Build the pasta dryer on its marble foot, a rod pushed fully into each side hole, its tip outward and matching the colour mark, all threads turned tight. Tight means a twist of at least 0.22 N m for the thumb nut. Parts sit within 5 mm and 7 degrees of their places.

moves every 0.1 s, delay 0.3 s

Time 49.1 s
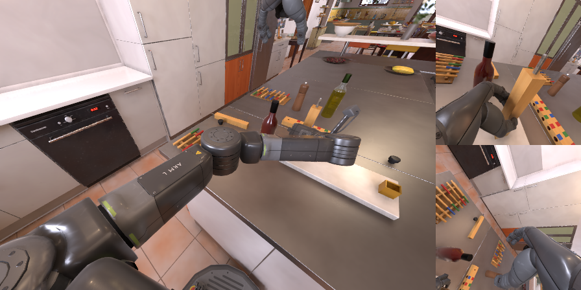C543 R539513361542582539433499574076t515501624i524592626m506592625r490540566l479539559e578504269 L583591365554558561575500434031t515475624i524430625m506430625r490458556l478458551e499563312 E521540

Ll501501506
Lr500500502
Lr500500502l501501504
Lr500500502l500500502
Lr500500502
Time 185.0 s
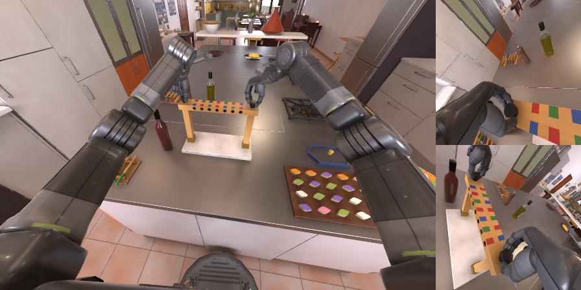C545 R537578392501600500455500589025t515527624i524567625m506567625r490540563l479539557e583556307 L460579403500600500546500411026t516473624i524432625m506433625r490460564l479461558e437560317 E504545

R499499499500553500500t502514497i499493499m499493498r500500499 L500499499500553500500t500487497i499508498m500506498r500500499l500500499
R500499499500546500500t501500500i500501500m499500500r500500502l500500501 L500499499500546499500t500499500i500499500m500499500r500500502l500500502
R501499499500541500500t501499500i500501500m500501500r500500502 L500499499500541499500t500500499i500498500r500500502e511476504
R501499498500534500500t501499500i500502500m500502500 L501499499500534499500t500501500i500498500m500498500l500500501
R500499497500517499500t501499500i500502500m501502500 L501499498500517500500t499502500i500498500m500498500
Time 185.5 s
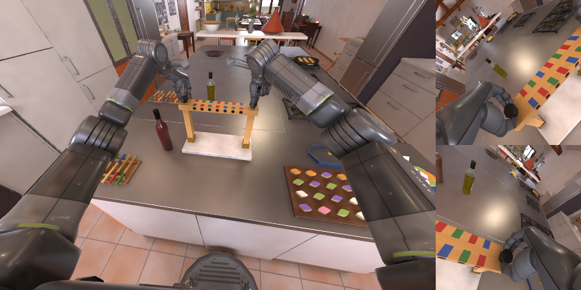C545 R537578392500600500544500590026t514526624i524567625m506568625r491540560l479539554e575554309 L460579403499600500456500410026t516474624i523432626m505433625r490460561l479461555e425562315 E504545

R501500498500497500500t500498500i500503500m501502500 L501499497500497500500t500502500i500498500m500497500l500501500
R502499498500475500500t500495500i500505500m500505500r500500502l500500502 L501498497500475501500t499505500i500496500m500496500r500500501l500500501
R501499498500460500500e538510494 L501498498500460500500i500497500m501496500r500500502l500500502
R501499498500450500500m500503500r499500503 L502499498501450500500e489514497
R501499498499445500500l500500502 L502499498500445500500r500500502l500500502
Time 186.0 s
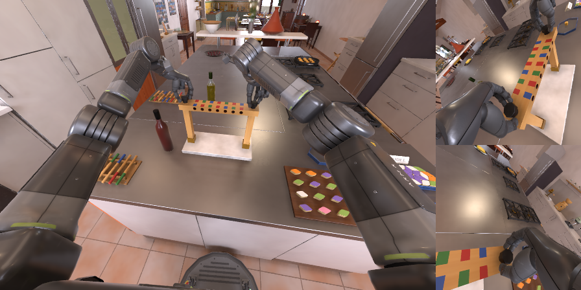C545 R537579392501600500563500578034t515522624i524571625m506572625r491540562l479539556e567552311 L460579403500600499437499422035t516477624i524427626m505428625r491460563l479461557e427558316 E504545

R501498498499443501500i500501500r500500502 L502498499500444500500
R501499499500444501500l500500502e519503494 L501499499500445500500
R501499500500446501500t500505500i500495500m500495500 L501499499500446500500t500495500i500506499m500505500r500500501
R501498499500449501500 L501499499500448500500
R499497499500452501500i500495500m500495500r500500501 L500498498500452501500i500505500
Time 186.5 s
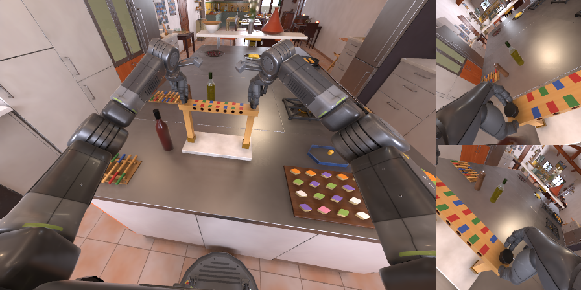C545 R537579392501600499486501599040t515519624i524574625m506575625r490540565l479539558e582556308 L460579403500600500514500401040t515480624i524425626m506426625r491460565l478461559e426561316 E504545

R499498499501467501500t500504500i500495500m500495500 L499498497500467501500t499496500i500504500m500505500
R499498498501488501500t500504500m500495500 L499499497500488501500t500501500i500504500
R499499497501513500500t500503499i499499499m500498499 L499499498500513500500t500497500i500501500m500501500
R499499498500533499500t501516496i499494498m500494497r500501498l500500498 L499500498499533500500t502483495i499506498m500505497r499499498l500500498e464516498
R499499498500546499500t503526491i498488496m499488494r500500497l501500497 L499500497499546499500t503471490i498512496m500510495r500500497l501500497
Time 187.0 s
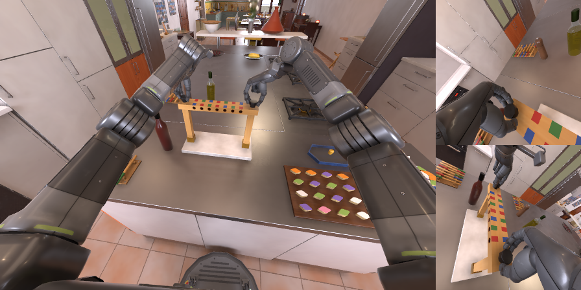C545 R537578392500600500423500564029t515524625i524567626m506568626r490540566l479539559e578553308 L460578403500600500577500436029t515476624i524432625m506432625r491460566l478461559e446552318 E504545

R499499499500551500500t504528490i498487496m499486494 L499500498500551500500t502471490i498515496m499512495r500500497
R499499499501554501500i498486496m499485495r500500497l501501497 L499499498500554499500t502472490i498517495m499514495r500500497l501499497
R500499499501556500500t505526491r500500497 L499499499500556499500r500500497
R500499499501557500500t505522493i498489497m500488496l500500498 L500499499500557499500t501477492i498514496m500511496l500500498e484497496
R501499500501552500500t503509498i499496499m500495498r500500501l500499500 L500499499500551499500t500490498i499506499m500504499r500500501l500501500e493486499
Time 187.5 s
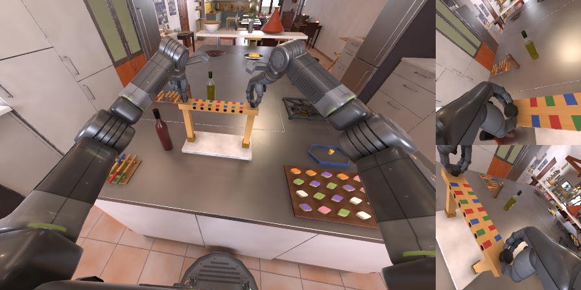C545 R537578392501600500477501597025t513527624i524566625m506568625r491540563l479539557e584555307 L460578403499600500523500403025t516473624i524432625m506433624r490460563l479461556e430559317 E504545

R502499499500544500500t503500500i500502500m499500500r500500502l500500502 L500499499500544499500t499500500i500499500m500499500l500500501
R501499498500494500500t505499500i500503500m499501499l500500502 L502499498500495500500t499501500i500499500m500498500l500500502e502502500
Rt506499500i500503500m500502500 Lt498502500i500499500m500498500
Rt502498500i500503500m500502500 Lt499502500i500499500m500497500
Rt500496500i500505500m500504500 L501498498t500505500i500496500m500496500
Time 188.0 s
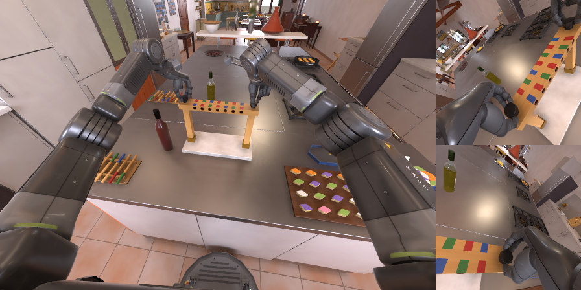C545 R537578392501600500556500583028t509525623i525567625m506569625r491540563l479539556e571551310 L460579403500600499444499417028t518474624i524430626m505433624r490460562l479460555e424557315 E504545

Rt501495500r500500502l500500501 Lt499505500i500497500m501495500r500500502l500500501
Ri499503500l500500502 Li500498500m501495500l500500502
Rt502498501 Lm501498501r500500502
Rt501496501i500505501m500504501r499500501l500500502 Lr500500502l500500502
R501498498500499501500m500505501
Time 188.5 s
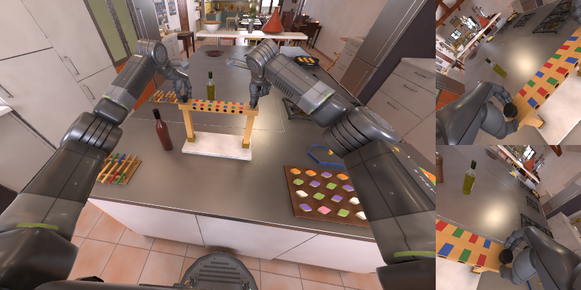C545 R537578392501600500536499593038t513520624i524573625m506573625r491540564l479539557e576553309 L460579403500600499463499407038t516479624i524426626m506427625r490460563l478460557e423560315 E504545

R501498498500498501500i500504500
R501499499500497500500m500502500
R501499499500496500500t500499500
R501499499500496500500
R502498498500497501500
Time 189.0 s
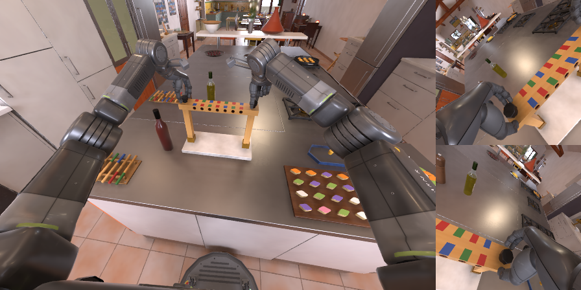C545 R537578392500600500535500594047t515516625i524578625m506578626r490540566l478539559e576553309 L460579403500600499463499407040t516480624i524426626m506425626r490460566l478461559e423560315 E504545

R501499498
hold
hold
hold
R501499499500481499500t500504500i500496500m500496500
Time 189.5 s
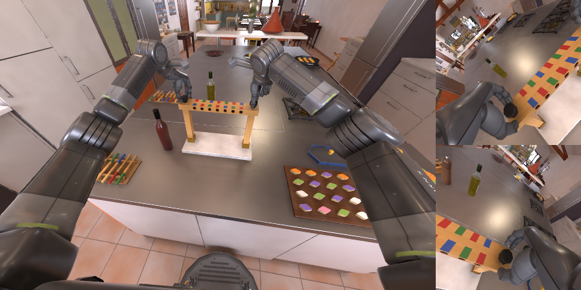C545 R537578392499600500530500595048t515516625i524578625m506579626r490540566l478539559e578553309 L460579403500600499463499407040t516480624i524426626m506425626r490460566l478461559e423560315 E504545

R501499500500462499500t501505499i500498500m500497499
R503499499501453499500t501516497i499493499m500492498r500501498l501500498
R502498499501455500500t500503500i500497500m500496500r500500501l501500500
R502498499501470501500t500505501i500492501m500492501r500500501
Rt499494501i500490501m500491501
Rt500507499i500498500m500498499r500500499
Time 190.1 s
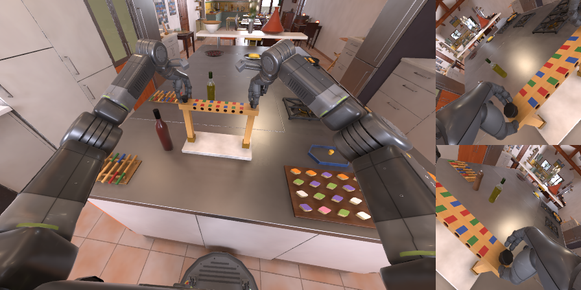C545 R537578392501600500489500599037t515522624i524575625m506574625r490540565l479539559e583555307 L460579403500600499463499407040t516480624i524426626m506425626r490460566l478461559e423560315 E504545

Rt502520494i499496497m500495496r500500497l500500498
Rt503534488i499491496m500491495
Rt503526491i499490497m500490496r500500497l501500497
Rt503528490i498486496m500486495r500500497
R499498499500502500500t503529489i498485495m499485494l501501498
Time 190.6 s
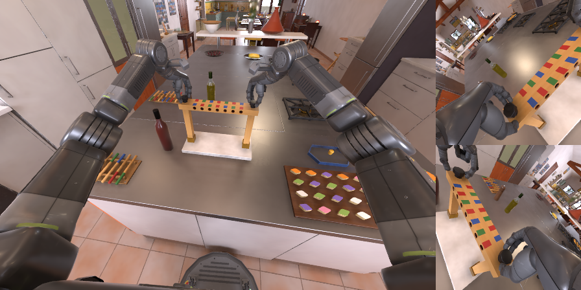C545 R538578392500600501464500593027t515526624i523568625m506568625r490540565l479539559e585557306 L460579403500600499463499407040t516480624i524426626m506425626r490460566l478461559e423560315 E504545

R499498499500507500500t504530488i498484495m499484494r500500497l500500498
R499498499500511499500l500500498e498494501
R498498499500513500500t505531488i498485496r500501497l500500498
R499498499500513500500
R499498499500513500500t508531488r500501498l500501498
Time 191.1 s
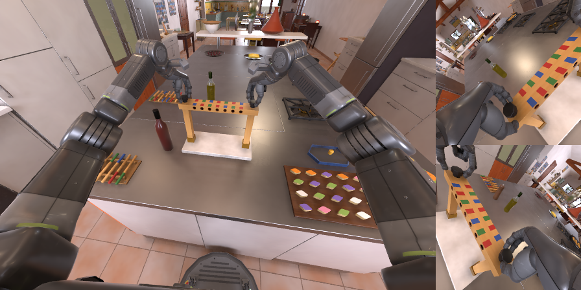C545 R538578392500600500467500594025t514528623i524568624m505567624r490540561l479540555e584557306 L460579403500600499463499407040t516480624i524426626m506425626r490460566l478461559e423560315 E504545

R500498499500513500500 L500499499
R500498499500513500500
R500498499500511500500t512532488i497488496r500501499l500501499
R501498499500508500500
R501498498500506500500t515531489r500501499
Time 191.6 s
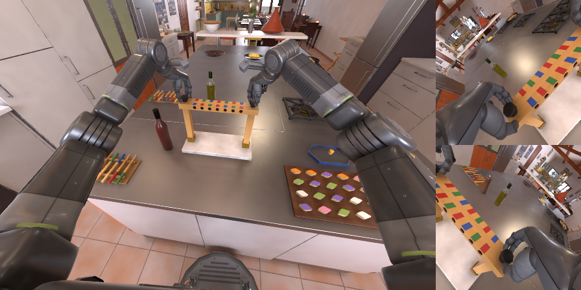C545 R537578392500600500488500599024t510528623i524566625m506568625r490541557l478541552e583555307 L460578403500600499463499407040t516480624i524426626m506425626r490460566l478461559e423560315 E504545

R501498499500505500500
R501498499500505500500t516531488r499501499
R501498499500505500500
R500499498500499500500
Rt517531488r500501500
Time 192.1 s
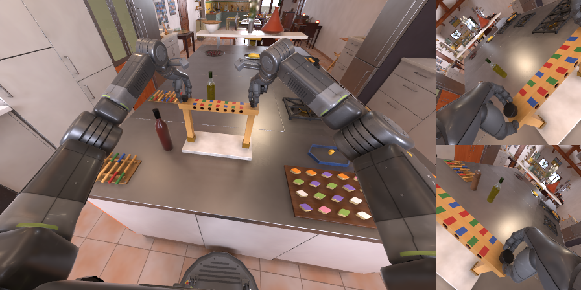C545 R537578392500600500501500600024t509527623i524565624m506568625r490542556l478542551e582554307 L460578403500600499463499407040t516480624i524426626m506425626r490460566l478461559e423560315 E504545

hold
hold
R500499499
hold
Rt517531487 L500499498500502500500
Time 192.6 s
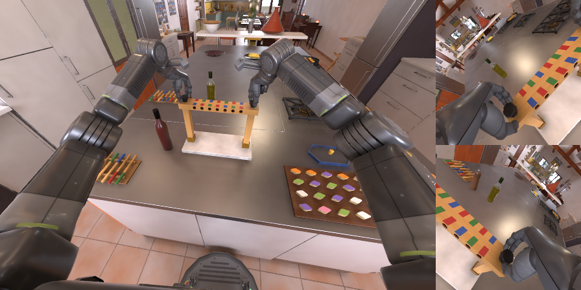C545 R537578392500600500500500600025t511527624i524566625m506568625r490543556l478542551e582554307 L460578403500600499463499407040t516480624i524426626m506425626r490460566l478461559e423560315 E504545

L501499499500497500500
L501498500500476500500
L501498501501455500500
L501498501501443500500
L501498500501441500500t499498500i500503500m500503500
L501498499501446500500t499495500i500505500m500506500
Rt516531487 L501498499500454501500i500505500
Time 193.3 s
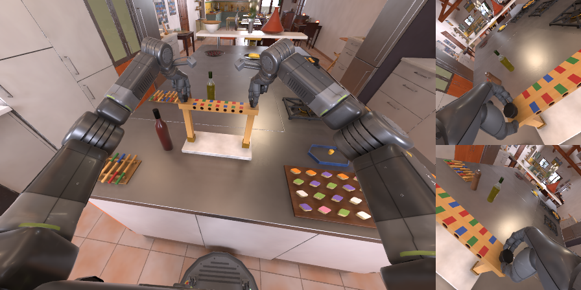C545 R537578392500600500500500600025t513527624i524566625m506568625r490543556l478542551e582554307 L460578404500600499492499400040t516480624i524426626m506425626r490460566l478461559e424560315 E504545

L500499498500460501500t500496500i500506500m500506500
L500499498500474501500t500496500i500505500m500505500
L499499498500492500500t501497500i500502500m500503499
L499499498500516500500t502485496i499507498m500509496r500499498l501500499
L498500498500534500500t503474492i498512496m499514494r500500497l501500497
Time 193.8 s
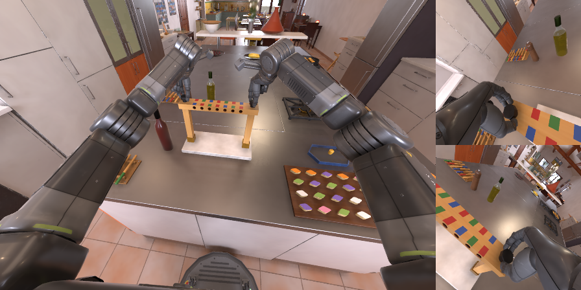C545 R537578392500600500500500600025t514527624i524566625m506568625r490543556l478542551e582554307 L461578404500600500571500430030t514476624i524432626m506431626r490460566l478461559e444552318 E504545

L498499498500546500500t502476492
L499499498499555500500i498513496r500500497l501500497
L500499498500554500500t497478493m500511496r500500497
L500499498501541499500t494479493l500500498
L501499499501527499500t492480494i499512497m501509497r500500497l500500498
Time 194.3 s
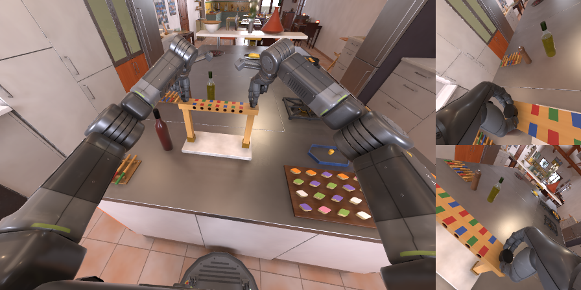C545 R537578392500600500500500600025t515527624i524566625m506568625r490543556l478542551e582554307 L461578404500600500547500412025t519474624i523434625m505434625r490460563l479460557e435557317 E504545

R501499499500500500500 L500499499500499500500t490481494m501508497l500500498
Lt489481494r499499497l500499498
hold
hold
Lt490480494i499511497r500499499l500499499
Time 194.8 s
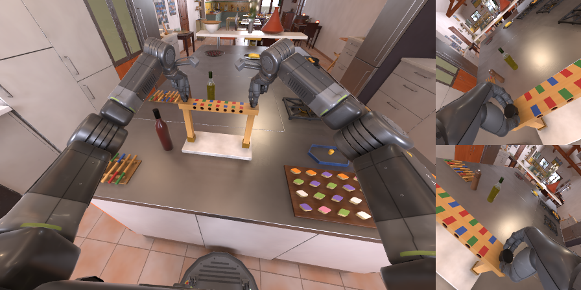C545 R537578392500600499499501600025t516527624i524566625m506568625r490543556l478542551e582554307 L461578404500600500498500400024t521474624i523434626m505435625r491460559l479460553e426561316 E504545

Rt511528490i498488497m500486495 Lt496483495i499510497m501508497
R500499499t506513497i499495499m500494498 Lt495492498i500505499m501504499
Rt500499500i500501500m499500500 Lt499500500i499500500m500499500r500501501l500501501
Rm500501500 L500499498t499501500i500499500
Rt500499500i500502500m500502500 Lt499501500i500498500m500498500
Rt501499500i500502500m500502500 Lt499502500i500498500m500498500
Rt501497500i500504500m500504500 Lt499503500i500496500m500496500
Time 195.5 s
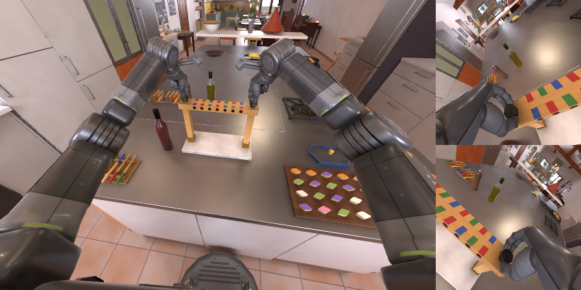C545 R537578392500600499499501600027t516526624i524567625m506568625r490543556l478542551e582554307 L460578404500600500500500400026t521475624i524433626m505434625r490459557l478459552e426561316 E504545

Rt500490499i500509500m500509500r500498503l501498502 Lt497509500i500491500m500490500r500500503l500500502
Rt499491500i500507500m501506500r500497504l501497503 Lt496507500r500500504l500500503
Rt499495500r500498506l500498505 Lt496504500m501495500r500501504l501501503
Rl500499504 Li500499500r500500502l500500502
Lr500500502l500500502
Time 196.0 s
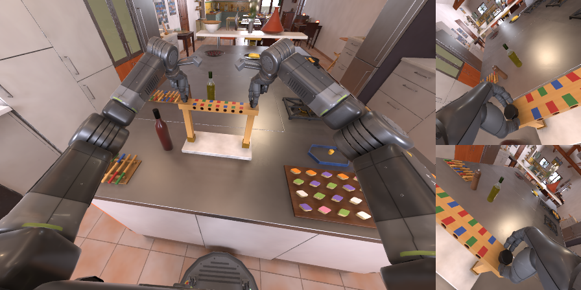C545 R537578392500600499500501600038t516521624i524573625m506574625r490542557l478541552e582554307 L460578404500600500500500400037t519480624i524427626m505428625r490460559l478460553e426561315 E504545

Rt500501500r500500502l501500502 Lr500500502l500500502
Rr500500502l501500502 Lr500500502
Rr500500502 Lr500500502l501500501
Rr500500502l500500502 Ll501500501
R500498498r500500502 L500498499r500500502
R500495498 L500494499l500501501
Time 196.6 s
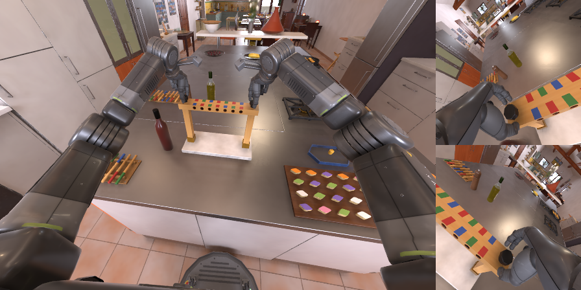C545 R537578392500600499500501600046t515516624i524577625m506577625r490540564l479539558e582554307 L460578404500600500500500400046t516484624i524423626m506423625r490460565l478460558e426561315 E504545

R500490498t500501500m500499500 L500489498t499499500i500502500m500501500
R500482499t500506500i500494500m500494500 L497481497500499500500t499493500i500508500m500507500
R500475498t499512500i500489500m500489500 L492473497501498500500t500488500i500513500m500512500
R500476498t499511500i500489500m500489500 L478472495501494501500t500489500i500507500m500511500
R500483498t500503500i499499500m500498500 L461477493501489501500t500496500i500506500m500506500
R500491499t500498500i500501500m500499500 L446484491501485501500t500497500
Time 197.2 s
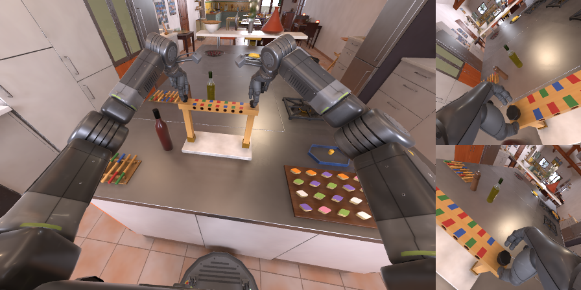C545 R537575392500600499500501600043t516518624i524576625m506575625r490540566l478539560e581552307 L460574404500600500500500400042t515482624i524425626m506425626r490460566l479461559e426559316 E504545

Rt500502500i500497500m500498500 L439487490502483502500t500497499i500504499m500502499r500499499
Rt501510498i500494499m500494498r500500499l501501499 L435489489502482502500t500501500i500501500m500501500
R500499498t500500501i500501500m500499500 L436489489502482502500t500499500e470496487
Rt500501500i500501500m500500501r500499500 L437490489502482502500i500499500
Rt501509497i499495499m500496499r500500499l500500499 L439491488502483502500t500499500r500500501
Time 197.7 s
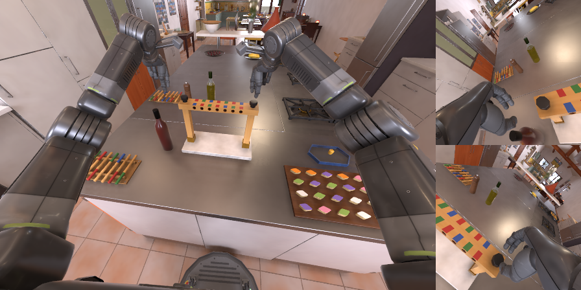C545 R537567392500600499500501600024t515527624i524566625m506565625r490540566l478539560e580548308 L436564400497600503523503403019t515470624i524437625m506436625r490460566l478461559e414556312 E504545

Rt500501500i500498500m500500501r500500501l500499501 L445503485502482502500
Rt500504499m500498499r500501500l500499500 L453517481502482502500
Rt499494502m500503501r500500501l500500501 L461533477502482502500
L467543473502482502500
Rt500496501m500502501 L471550471502482502500e473530474
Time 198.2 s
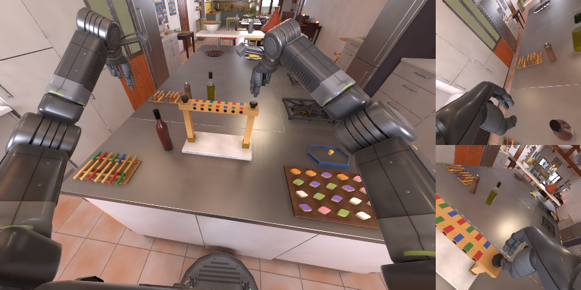C545 R537568392500600499500501600012t516535623i523562624m507562624r490540565l479539559e580549308 L408562395494600505549507413020t515471624i524436625m506436626r490460566l478461559e403556307 E504545

L472551471501482502500e475526472
L472552471501482502500
L473551471502482502500
L473552471502482502500
L472551471502482501500
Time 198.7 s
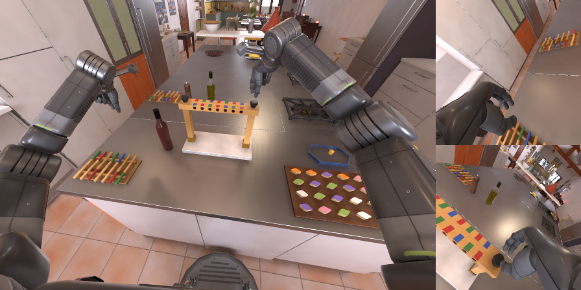C545 R537567392500600499500501600020t515529624i524564625m507565626r490540566l479539560e580548308 L390583383489599506573512433020t515471624i524436625m506436626r490460566l479461559e389569294 E504545

L472551471501482501500
L472551471501482502500
L473550472502483502500e493512482
L474548473502483502500
L478538478501486501500
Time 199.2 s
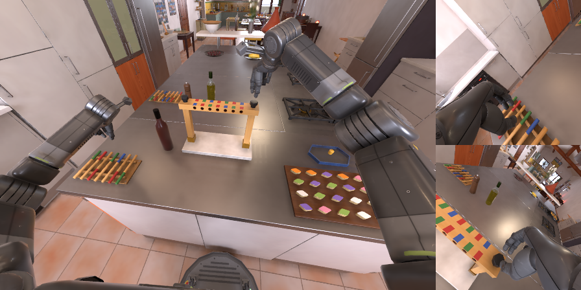C545 R537567392500600499500501600020t515529624i524564625m507565626r490540566l479539560e580548308 L376610368485599505590516460020t515471624i524436625m506436626r490460566l479461559e382580281 E504545

L485527484501490501500
L493513491501495501500
hold
hold
hold
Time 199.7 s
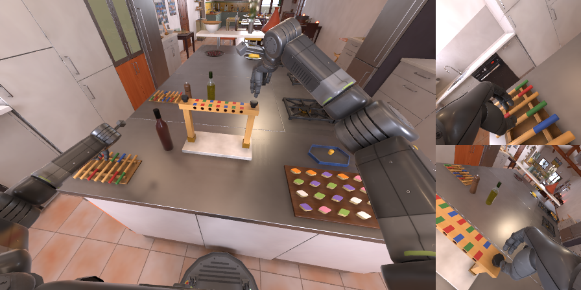C545 R537567393500600499500501600020t515529624i524564625m507565626r490540566l479539560e580548308 L363632357481598503597519484020t515471624i524436625m506436626r490460566l479461559e380585274 E504545

hold
hold
hold
L502498500
L503498500
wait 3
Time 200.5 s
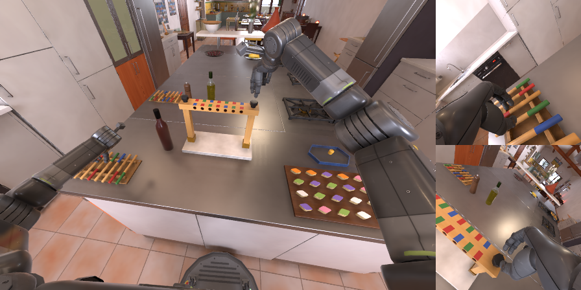C545 R537567393500600499500501600020t515529624i524564625m507565626r490540566l479539560e580548308 L363633356481598503597519486020t515471624i524436625m506436626r490460566l479461559e379586273 E504545

L502510497
L503520496
L503524497
L501519498
L501512499500500500500
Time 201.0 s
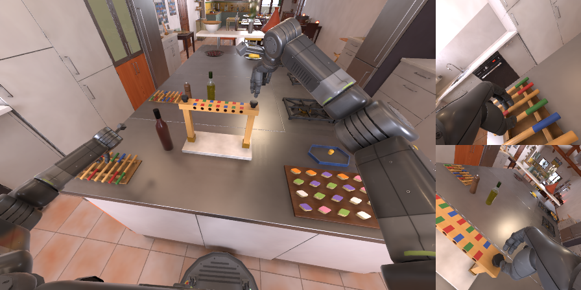C545 R537567393500600499500501600020t515529624i524564625m507565626r490540566l479539560e580548308 L364637356481598503597519486020t515471624i524436625m506436626r490460566l479461559e380588273 E504545

L501505499
hold
hold
Lt500498500i500503500m500503500
Lt500496500i500505500m500506500
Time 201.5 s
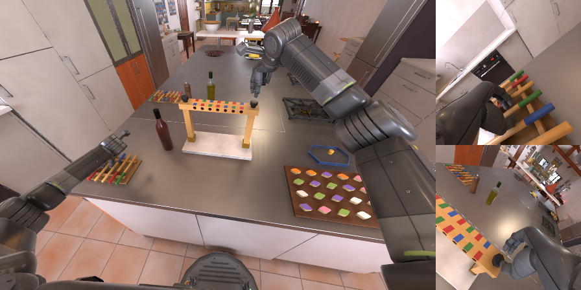C545 R537567393500600499500501600020t515529624i524564625m507565626r490540566l479539560e580548308 L364644356481598503597519486020t515471624i524436625m506436626r490460566l479461559e382590273 E504545

Lt500496500i500505500
Lt500496500i500506500m500506500
Lt500496500i500506500m500506500
Lt500501500i500506500m500501499
Lt500496499i499502499m500502498r500500499
Lt501490497i499503498m500504497r500500497l500499498
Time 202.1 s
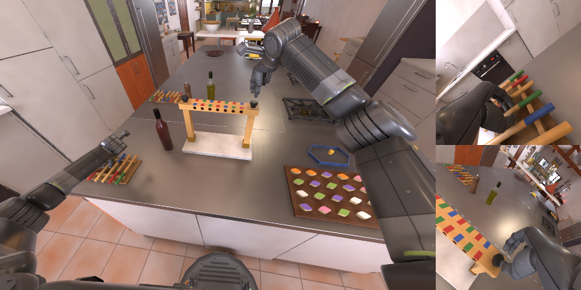C545 R537567393500600499500501600020t515529624i524564625m507565626r490540566l479539560e580548308 L364644356481598503597519486010t515467624i524441626m506442626r490460566l479461559e382590273 E504545

Lt501485495i498504497m500506497l501500497
Li499505498r500500497l501499497
Li499506498m499506498r500500497l501499498
Li499507498r500500497l501499498
Lr500500497l500500498
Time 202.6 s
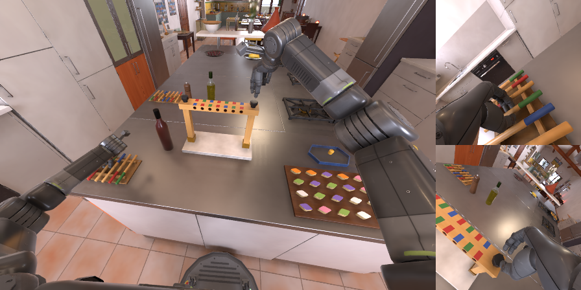C545 R537567393500600499500501600020t515529624i524564625m507565626r490540566l479539560e580548308 L364644356481598503597519486008t515466624i524443625m507444625r490459564l479461558e382590273 E504545

hold
L501495499m500507497r500500497l500500498
L501489499
L504480498500501500500
L509471496500505500500r499499498l500499498
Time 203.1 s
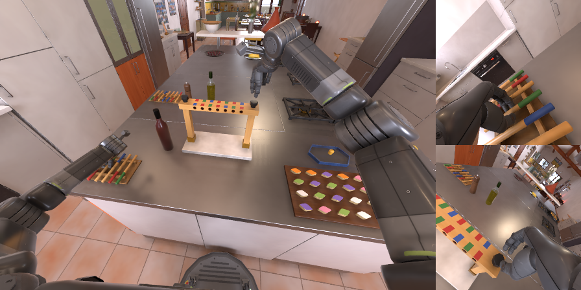C545 R537567393500600499500501600020t515529624i524564625m507565626r490540566l479539560e580548308 L364644356481598503597519486007t515465624i524443626m506444625r490460560l479460554e382590273 E504545

L523467493500512500500
L539468487500521500500e482482482
L554472483500529500500r500498499l500499499e481480479
L561475481500534500500
L565476481500536499500
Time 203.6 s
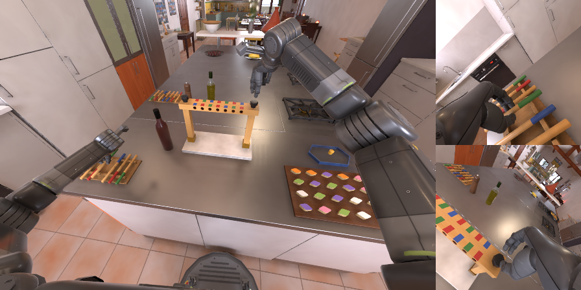C545 R537567392500600499500501600020t515529624i524564625m507565626r490540566l479539560e580548308 L368633355481598504596519479007t515466624i524443626m507444625r490459557l479459551e378586271 E504545

L565476481499537499500
L565475482499537500500
L565476484500536500500
L566475488500537499500
L566475493500537499500e503497509
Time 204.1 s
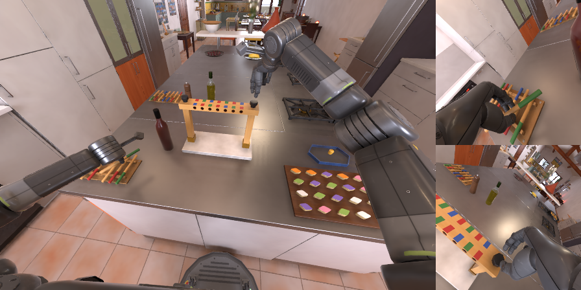C545 R537567393500600499500501600020t515529624i524564625m507565626r490540566l479539560e580548309 L397621347486598514569519430007t515466624i524444626m507444625r490457556l478458550e370577262 E504545

L566474499500536499500e507501518
L566474502500536499500e512508524
L567474504500537499500e516510529
L566474504500536499500e520509534
L566474504500536499500e524506538
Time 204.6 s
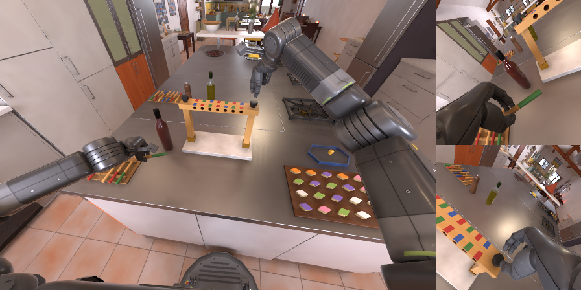C545 R537567393500600500500500600020t515529624i524564625m507565626r490540566l479539560e580548309 L430609343496598519515519403007t515466624i524444626m507444625r490457556l478458550e371575264 E504545

L566474504501536499500
L567474504501537499500
L567474504500536500500
L566474504500536500500
L566474504500536499500
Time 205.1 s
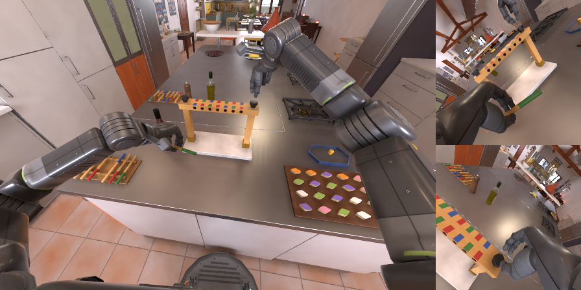C545 R537567393500600499500501600020t515529624i524564625m507565626r490540566l479539560e580548308 L463597345508598517454519413007t515466624i524444626m507444625r490457556l478458550e381579282 E504545

L564475505500536499500
L563475507501536499500
L550480515501534500500
L533487527501532500500
L518494536500529500500
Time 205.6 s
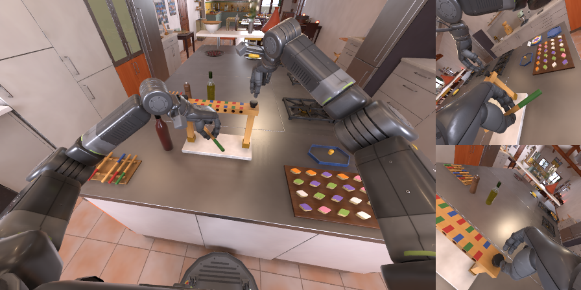C545 R537568392500600499500501600020t515529624i524564625m507565626r490540566l479539560e580548308 L496584347517598508412518457007t515466624i524444626m507444625r490457556l478458550e405577304 E504545

L507505537500523499500
L500514531501517499500
L497518518501510499500
L497514506
L498508500
